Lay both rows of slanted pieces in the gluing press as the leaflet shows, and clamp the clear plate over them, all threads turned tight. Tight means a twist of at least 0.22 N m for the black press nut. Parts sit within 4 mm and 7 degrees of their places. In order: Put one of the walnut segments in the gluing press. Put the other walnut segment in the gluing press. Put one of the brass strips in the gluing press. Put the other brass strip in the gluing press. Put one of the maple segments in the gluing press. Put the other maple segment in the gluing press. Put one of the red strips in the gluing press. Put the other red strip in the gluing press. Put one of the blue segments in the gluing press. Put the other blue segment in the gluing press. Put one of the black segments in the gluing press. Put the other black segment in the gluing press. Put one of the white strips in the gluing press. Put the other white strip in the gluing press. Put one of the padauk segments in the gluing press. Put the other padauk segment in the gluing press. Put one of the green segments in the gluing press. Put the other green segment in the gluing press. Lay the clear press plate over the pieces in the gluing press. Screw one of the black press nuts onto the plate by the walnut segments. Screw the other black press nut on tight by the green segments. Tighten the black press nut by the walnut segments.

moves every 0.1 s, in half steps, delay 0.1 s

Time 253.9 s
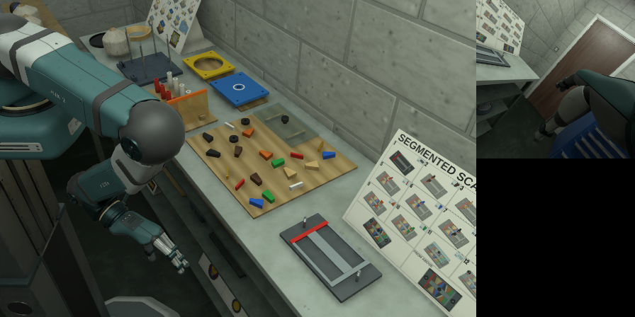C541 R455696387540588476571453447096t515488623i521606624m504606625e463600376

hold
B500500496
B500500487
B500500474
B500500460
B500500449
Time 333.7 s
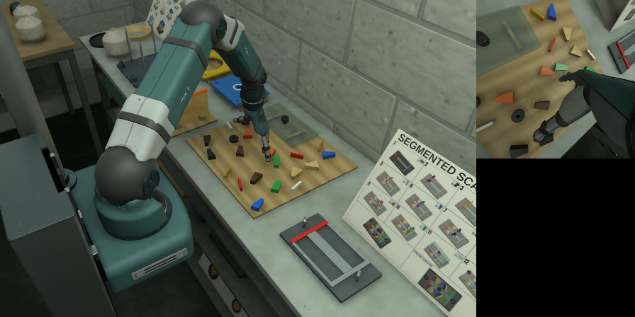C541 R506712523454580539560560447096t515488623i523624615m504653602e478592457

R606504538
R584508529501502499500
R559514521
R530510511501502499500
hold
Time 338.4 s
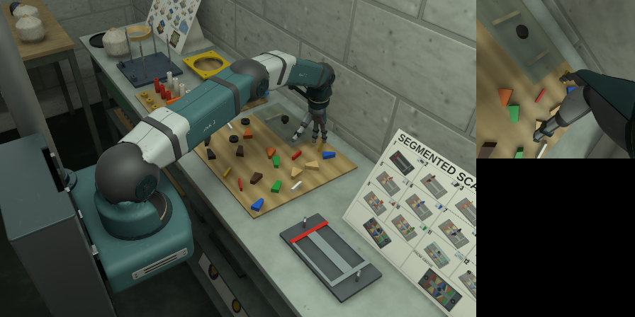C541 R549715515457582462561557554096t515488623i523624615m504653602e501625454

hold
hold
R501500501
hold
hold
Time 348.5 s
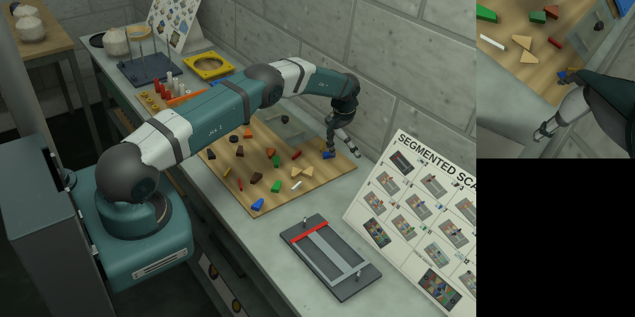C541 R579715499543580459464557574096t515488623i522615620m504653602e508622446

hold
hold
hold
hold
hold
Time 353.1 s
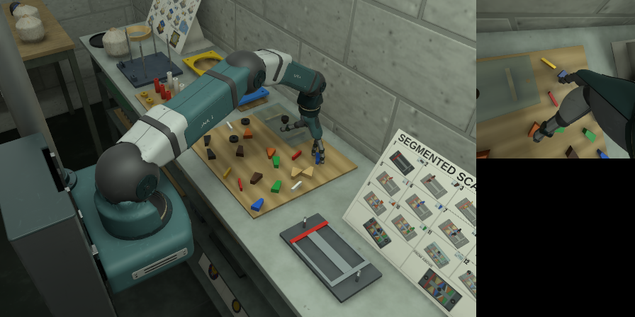C541 R543719520444580522574560470096t515488623i523620617m504653602e499618454

R499468499
R500464500
R500476500
hold
hold
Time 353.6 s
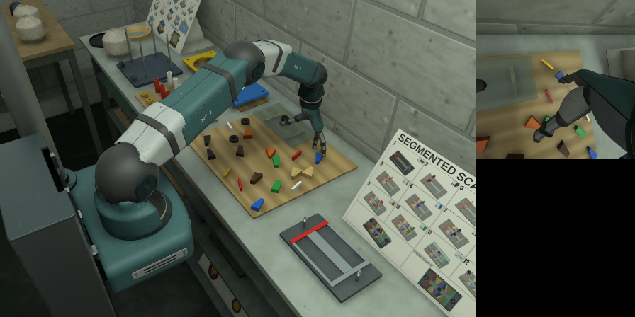C541 R542712519443580520575560473096t515488623i523620617m504653602e498612453

R500500500
hold
Ri499501499m500492508
Ri496495502m499457524
Ri494489505m500410510
Ri494488505m501403472
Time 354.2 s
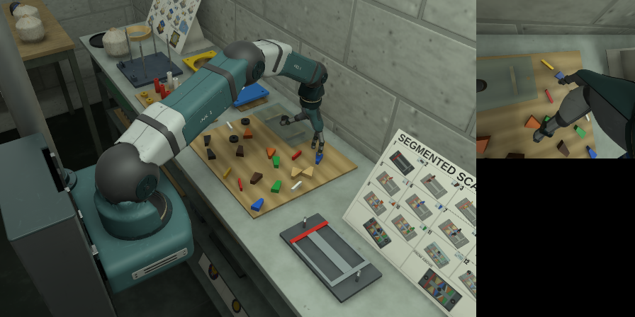C541 R542712520443580520575560473096t515488623i520615620m504628620e498612453

Rm502434453
hold
hold
Rm501499494
R500496497t500510502i500495502m501500495
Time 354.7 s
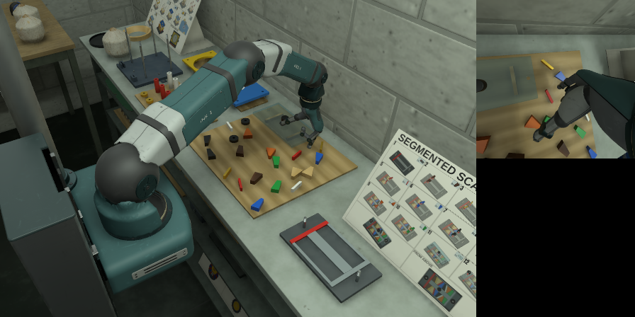C541 R542712520443580520575560473072t515488623i515606624m506544578e498612453

R498482490501496499500t500517502i500489502
R495468479504490496500t500515501i500489501
R482480457509474490500t500510500i500488500
R469500435515458484500t500509499i500490499
R456510429516442476500t500505500i500488500
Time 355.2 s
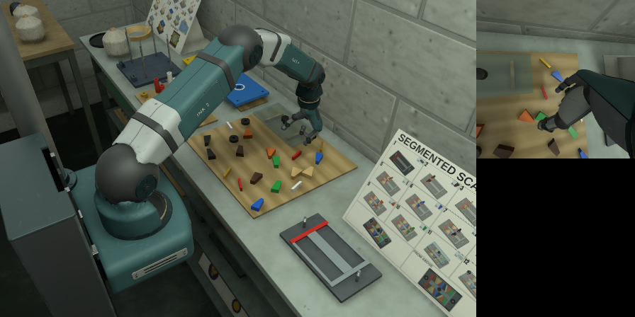C541 R540708513445582516581557487047t515505625i516591625m507544574e497602450

R448510435515432471500t500505500i500494500
R440510444514426467500t500505500i500494500
R434510451511424464500t500503500
R428514460509424460500t500503500
R422518468507424456500t500503500i500496500
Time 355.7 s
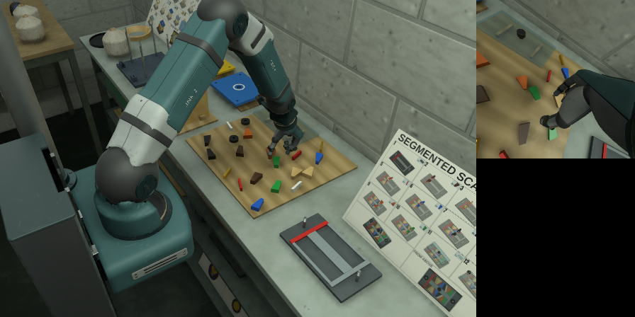C541 R525711496468595498582529550034t515513625i516580625m507544574e489582442

R418528478505424456500t501512499i501487499m500500498
R421540483503430457500t500503500i500496500m499500500
R441552491504448466500t500498500i500503500
R464556495503466476500
R484536499501482487500i499505500m500500501
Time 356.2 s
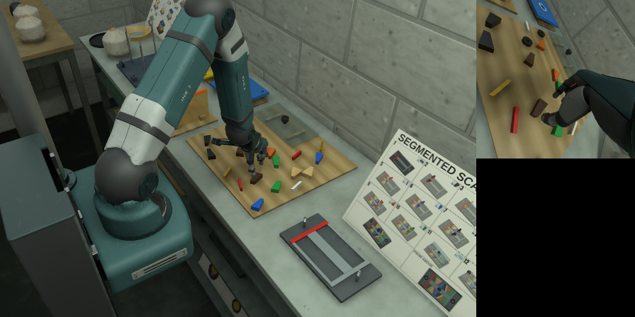C541 R509722491508599494544502590028t515517624i516576625m506544574e483582446

hold
hold
R497500500
hold
hold
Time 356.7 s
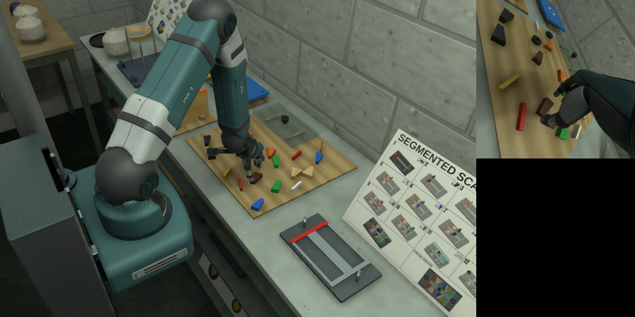C541 R508725491512599495540500592032t515514624i515579625m506544574e483586449

hold
R500510500
R500520500
R500524500
R500520500
R500512500
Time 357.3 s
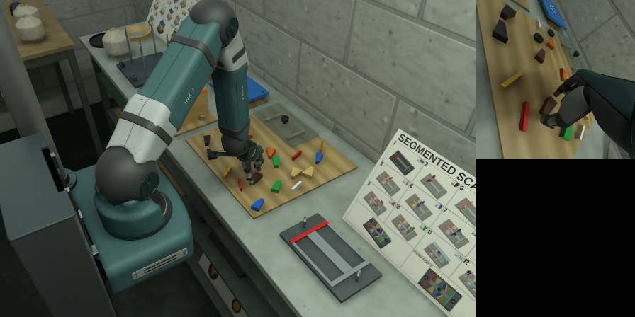C541 R508728491512599495540500592032t515514624i515579625m506544574e484589451

hold
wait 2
Rt500506500i500495500
hold
Rt500506500
Rt500505500i500496500
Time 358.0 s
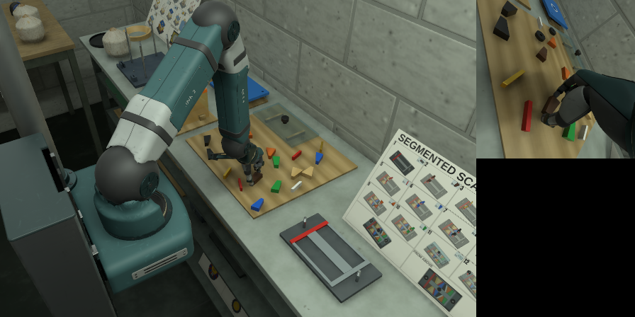C541 R508730491512599495540500592027t515518625i515576625m506544574e485590452

Ri500496500
Rm500500499
Rt500506499i501493499m500500497
hold
Rt500509498i501491499m500500497
Rm500500497
Rm500500497
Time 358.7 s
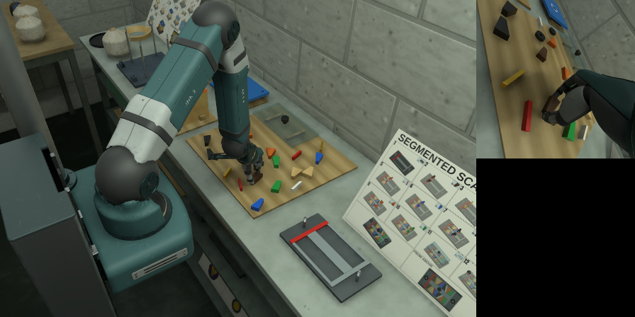C541 R508730491512599495540500592022t515521624i515574625m506544571e485590452

Rt501508499m500500497
Rm500500497
hold
R500484500m500500497
R500458500
R502436483499502501500m500500497
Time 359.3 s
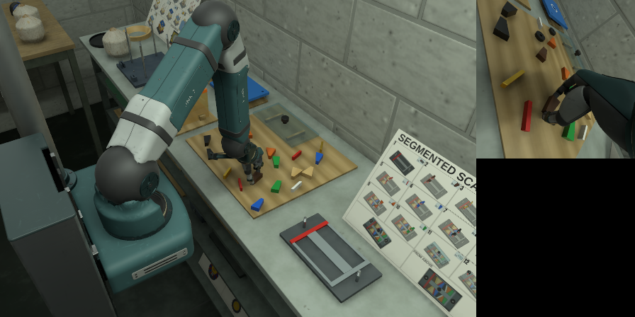C541 R508728491512599495540500592023t515521624i515573626m506544566e484589451

R504426453497506500500
R511438421496512502500
R520466397495518503500m500501499
R530488385495524503500
R540498380495528503500
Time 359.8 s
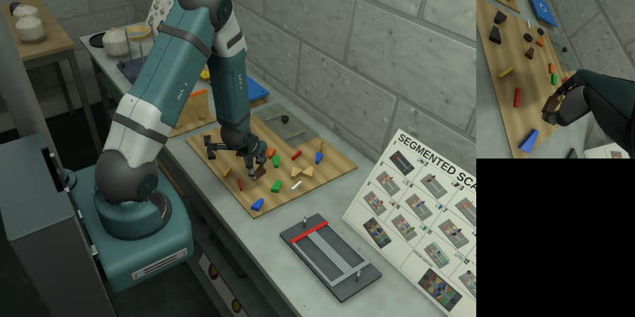C541 R510713476510599492547503588023t515521625i515573626m506544563e482574438

R551500380495532503500
R563500382493534505500
R572502387493536505500
R580504392495536503500
R584512400495534503500
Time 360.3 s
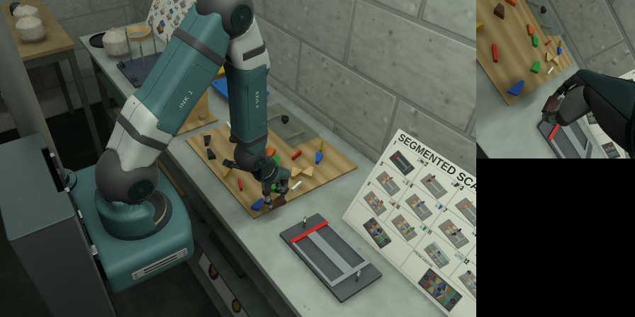C541 R523713445503599485571509570023t515521625i515573626m506545563e492571423

R577530414495528503500
R560548436496520502500
R533558466
R513548485499504499500
R504524493
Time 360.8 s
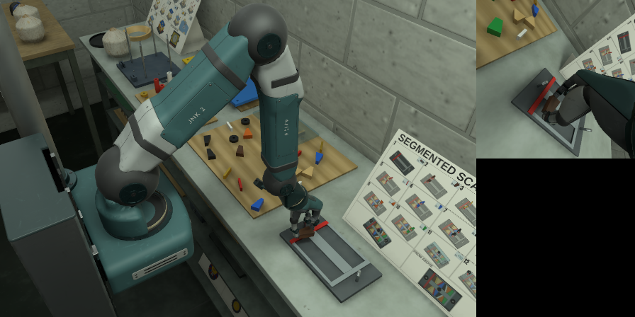C541 R538722428496598483584513553023t515521625i515573626m506545563e506579413

hold
hold
R500500500
hold
hold
hold
